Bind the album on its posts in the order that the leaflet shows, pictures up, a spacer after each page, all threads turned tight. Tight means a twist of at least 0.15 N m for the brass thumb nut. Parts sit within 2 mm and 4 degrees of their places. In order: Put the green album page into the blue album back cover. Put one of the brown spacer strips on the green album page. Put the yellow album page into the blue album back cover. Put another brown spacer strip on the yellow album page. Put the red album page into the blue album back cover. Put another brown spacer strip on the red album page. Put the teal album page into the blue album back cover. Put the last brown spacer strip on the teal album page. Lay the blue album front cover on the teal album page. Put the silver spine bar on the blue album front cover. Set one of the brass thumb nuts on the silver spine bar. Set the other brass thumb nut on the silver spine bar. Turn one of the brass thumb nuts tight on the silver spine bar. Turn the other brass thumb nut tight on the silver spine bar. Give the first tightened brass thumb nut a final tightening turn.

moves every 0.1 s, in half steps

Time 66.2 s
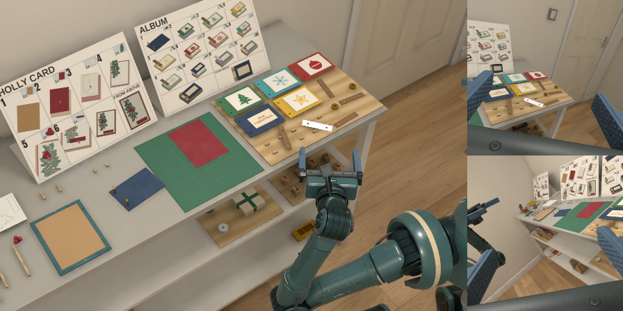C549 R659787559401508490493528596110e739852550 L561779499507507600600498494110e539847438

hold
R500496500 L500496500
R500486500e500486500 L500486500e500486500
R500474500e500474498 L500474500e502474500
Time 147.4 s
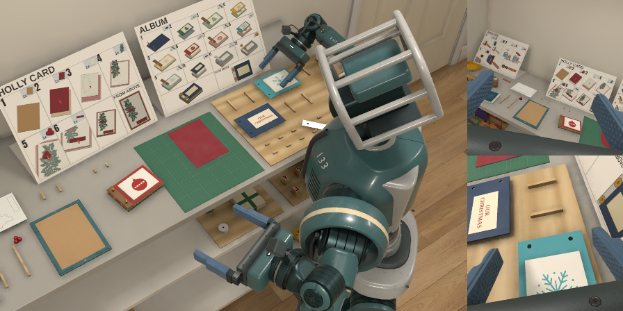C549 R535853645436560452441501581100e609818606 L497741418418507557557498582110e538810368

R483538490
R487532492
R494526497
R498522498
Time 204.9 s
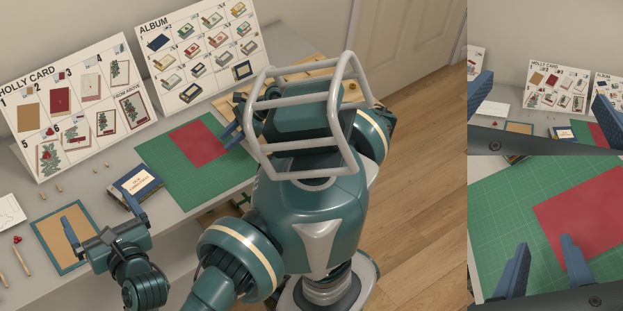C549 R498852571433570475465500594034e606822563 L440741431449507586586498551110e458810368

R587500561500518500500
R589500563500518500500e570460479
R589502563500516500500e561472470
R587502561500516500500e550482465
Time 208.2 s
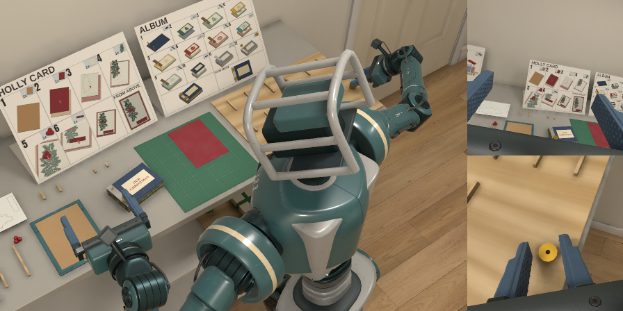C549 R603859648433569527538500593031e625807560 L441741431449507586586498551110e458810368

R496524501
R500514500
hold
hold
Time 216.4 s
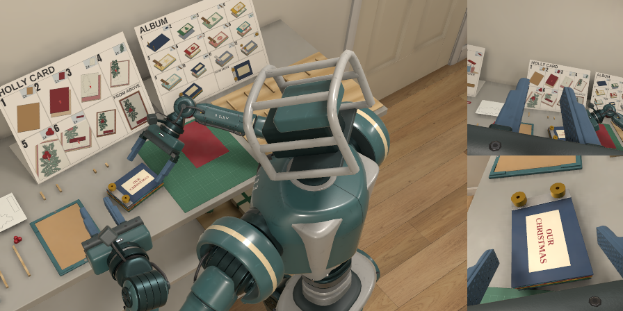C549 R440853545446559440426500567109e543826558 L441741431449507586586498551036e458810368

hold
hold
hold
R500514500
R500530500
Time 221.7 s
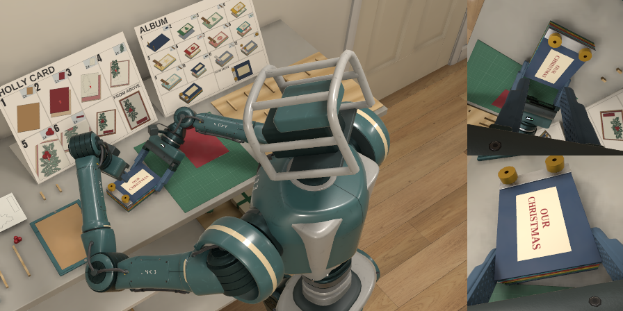C549 R440864544446559440426500567095e542828555 L431828522522591535414502551036e437809436

L509550511465476507500e499476536
L505544505469478510500e500478532
L500538502473478512500e500480528
L496532501477480511500e501482524
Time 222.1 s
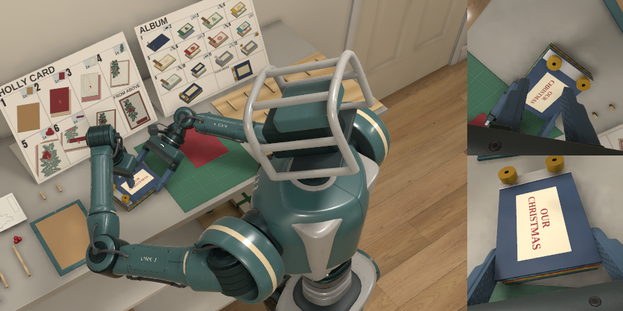C549 R440864544446559440426500567095e542828555 L433839523511599513405506532036e437804443

L494524499481482511500e501482522
L494518497483486512500e500482518
L493514495487488512500e500488514
L494512497491490507500e501492510
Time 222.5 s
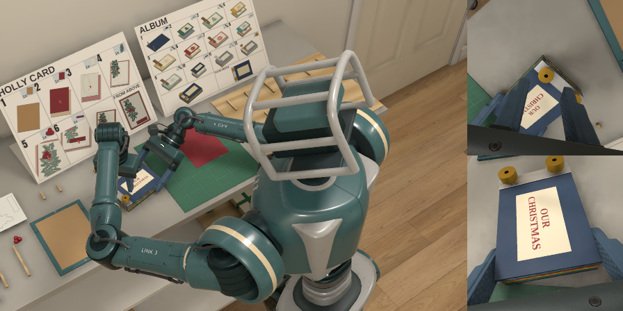C549 R440864544446559440426500567095e542828555 L431843523502600503402502522036e437800447

L496508499495494505500
L498504500496498503500
hold
hold
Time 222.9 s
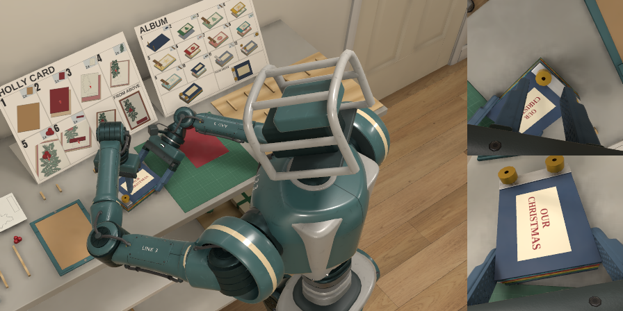C549 R440864544446559440426500567095e542828555 L431844522500600500402500519036e437800448

L500512502500500500496
L501524504
L503538506
L503542506
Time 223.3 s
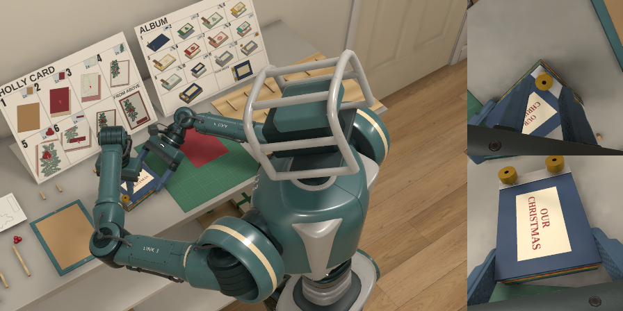C549 R440864544446559440426500567095e542828555 L431850523500600500402500519032e438802449

L503538504
L502530502
L500524502
L500520502
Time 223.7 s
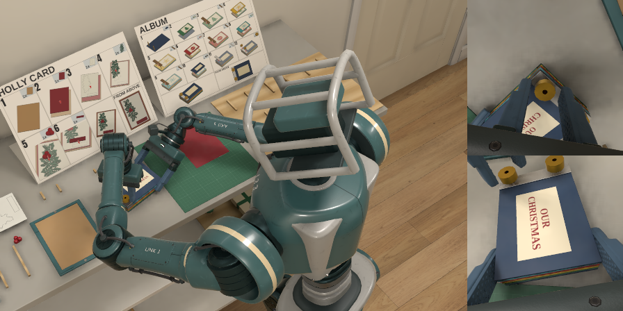C549 R440864544446559440426500567095e542828555 L431856524500600500402500519032e440804449

L500512500
hold
hold
L500500500500500500478
hold
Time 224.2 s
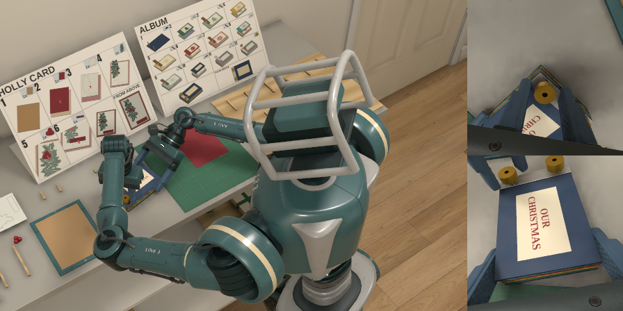C549 R440864544446559440426500567095e542828555 L431857524500600500402500519031e440805449

hold
hold
L500500500500506500500
L500500500500546500500
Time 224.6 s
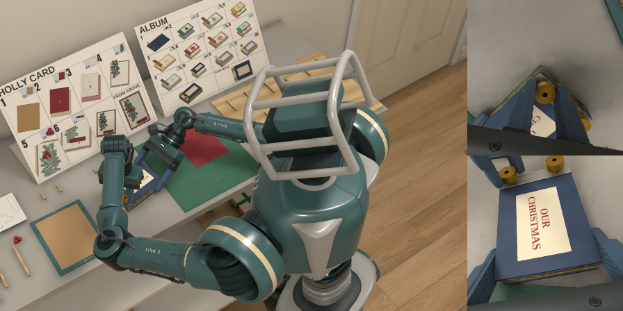C549 R440864544446559440426500567095e542828555 L431857524500600500402500520022e440805449

L500498500500588500500
L500498500500608500500
L500498500500612500500
L502500500500612500500
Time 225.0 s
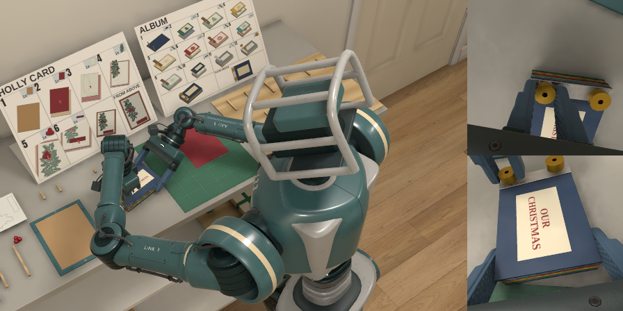C549 R440864544446559440426501567095e542828555 L431857524500600500441500581022e438802449

L502500500500612500500
L502498500498612500500
L500498500498612500500
L500498500498612498500
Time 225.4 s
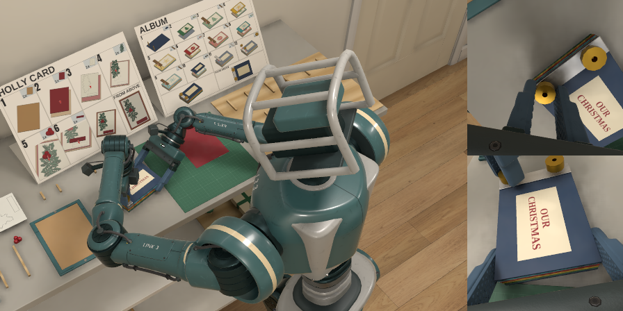C549 R440864544446559439425501567095e542828555 L431857524500600501520500598022e437799448

L500500500498612498500
L500500500500612500500
L500498500500612500500
L500498500498612500500
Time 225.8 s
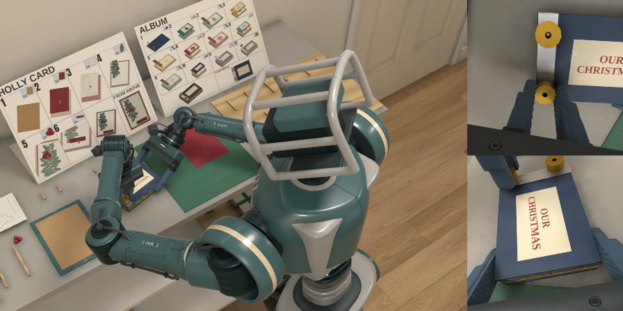C549 R440864544446559440426500567095e542828555 L431857524500600500586500551022e437797449

L500498498498612500500
L500498498500612500500
L500498498500612500500
L500498498500612500500
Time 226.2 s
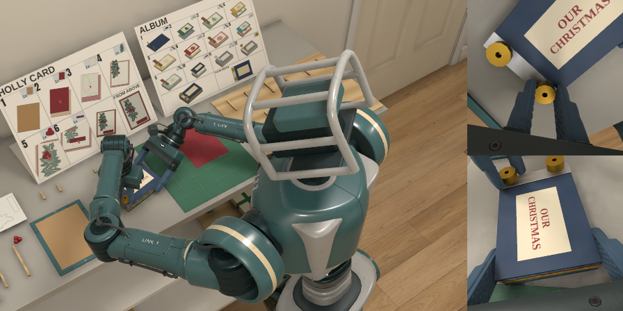C549 R440864544446559440426501567095e542828555 L431857524500600500595500470022e436795449

L500498500500612500500
L498498500500612500500
L498498500498612500500
L500498498498612502500
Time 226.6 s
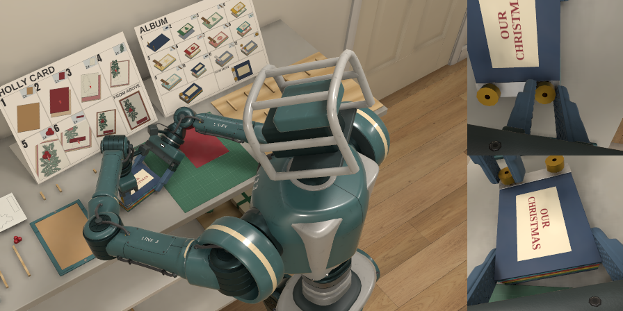C549 R440864544446559440426501567095e542828555 L431858524500600500542500409022e436793449

L500498498500612500500
L500498498500612500500
L498498500498612500500
L500498500498612502500
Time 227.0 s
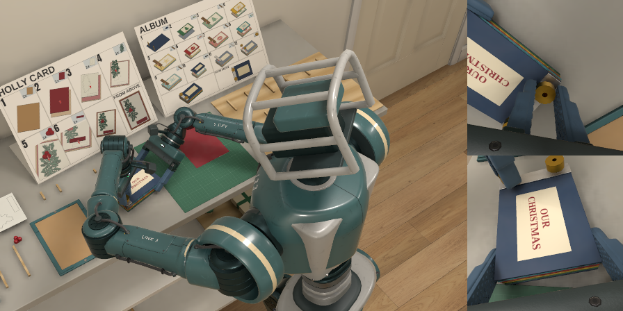C549 R440864544446559440426501568095e542828555 L431858524501600500461501408022e435791449

L500498500498612502500
R502500500 L500498500500612500500
L500500500500604500500
L500498500498566500500
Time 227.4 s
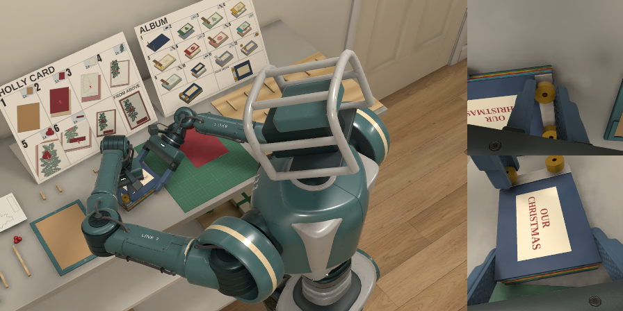C549 R440864545446559440426501568095e542828555 L431858524501600500410501456022e435790449

hold
L500498502500504502500
hold
hold
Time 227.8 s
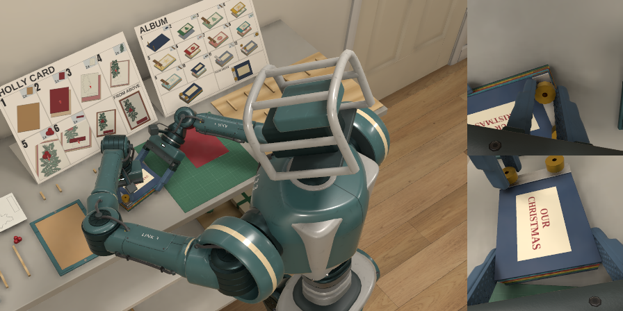C549 R440864545445559440426500567095e542828555 L431858524500600500403500475022e435790450

hold
hold
L500498500500500500510
L500498500500500500509
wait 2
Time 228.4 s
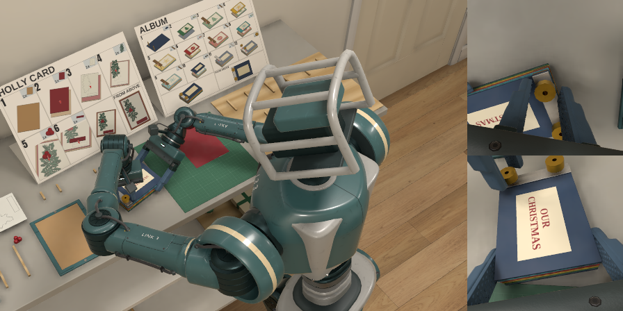C549 R440864545446559440426500567095e542828555 L431857524500600500403500475031e435790450

L500502500500476500500
L500502500500432500500
L500500500500400500500
L500500500500390500500
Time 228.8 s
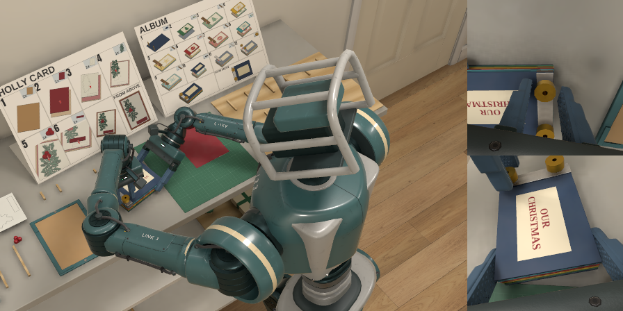C549 R440864544446559440426500567095e542828555 L431857524500600500422500437031e435790450

L500500498500388500500
L500500498500388500500
L500500500500388500500
L500502500500388500500
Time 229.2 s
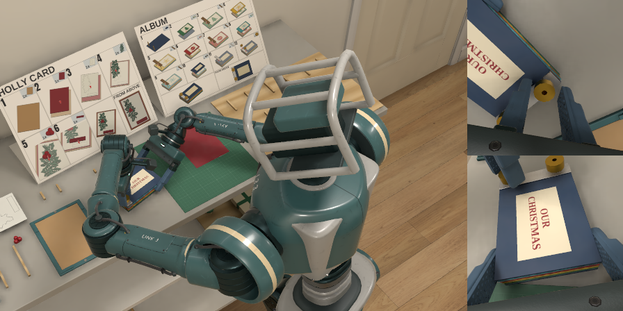C549 R440864544446559440426500567095e542828555 L431857524500600500484500401031e435792449

L500500500500390500500
L500500500500390500500
L500500500500388500500
L500500500500388500500
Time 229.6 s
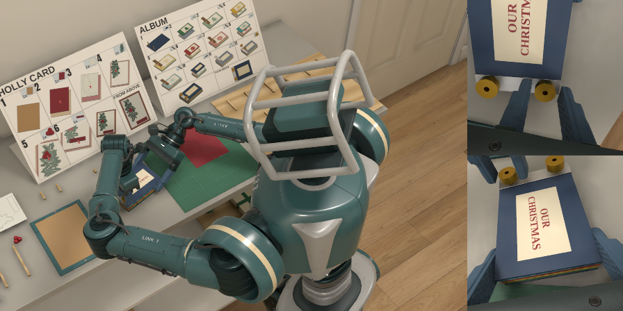C549 R440864544446559440426500567095e542828555 L431857524500600500570500428031e436793449

L500500500500388500500
L500500500500390500500e503516496
L500500500500390502500
L500500500500388502500
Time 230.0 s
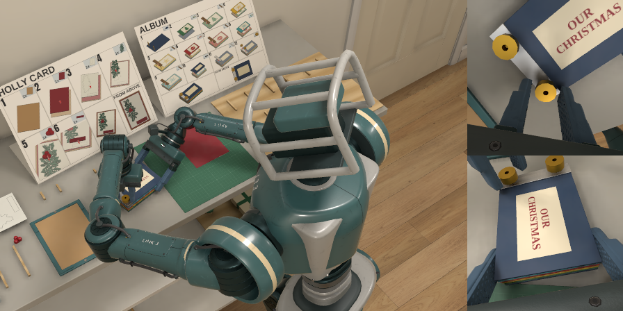C549 R440864544446559440426500567095e542828555 L431857524500600500600500503031e436796449

L500500500500388500500
L500502498500390500500
L500502500500390500500
L500500500500388500500
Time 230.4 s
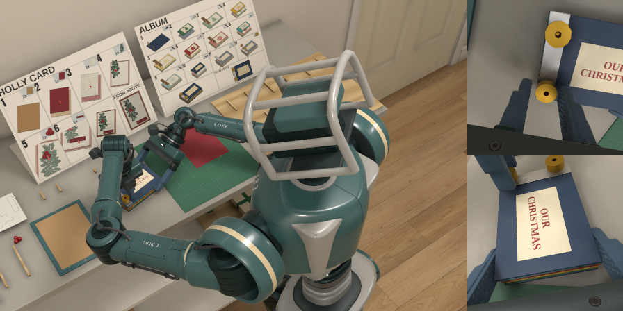C549 R440864544446559440426500567095e542828555 L431857524500600500566500576031e437798449

L500500500500388500500
L500500500500390500500
L502500500500390500500
L502500500500388500500
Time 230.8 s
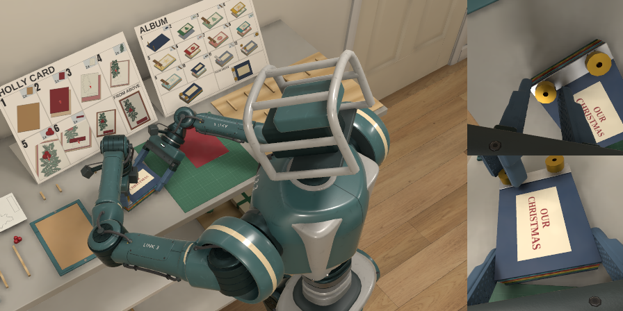C549 R440864544446559440426500567095e542828555 L431857524500600500489500599031e438800449

L500500500500388502500
L500500500500388500500
L500500500500390500500
L500500500500390500500
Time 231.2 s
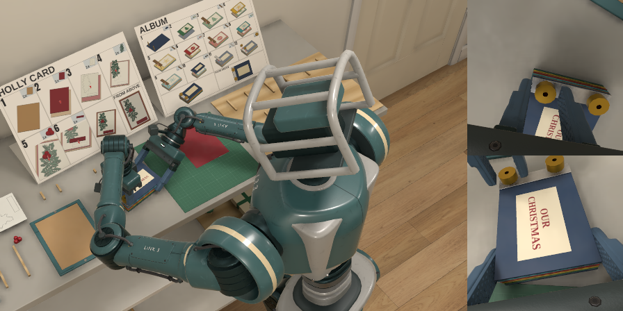C549 R440864544446559440426500567095e542828555 L431857524500600500425500567031e439803449

L500500500500414500500
L500502498500458500500
L500500500500488500500
hold
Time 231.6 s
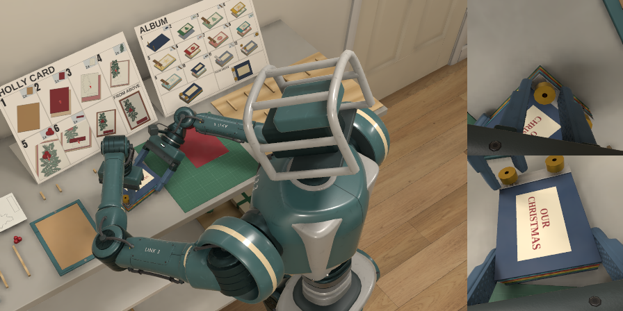C549 R440864544446559440426500567095e542828555 L431857524500600500403500523031e439804449

L500500500500500500480
L500500500
hold
hold
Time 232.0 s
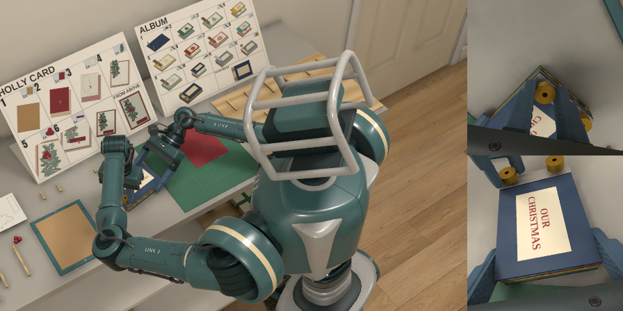C549 R440864544446559440426500567095e542828555 L431857524500600500403500522022e439804449

L500500500500526500500
L500500500500570500500
L500500500500602500500
L500500500498610500500
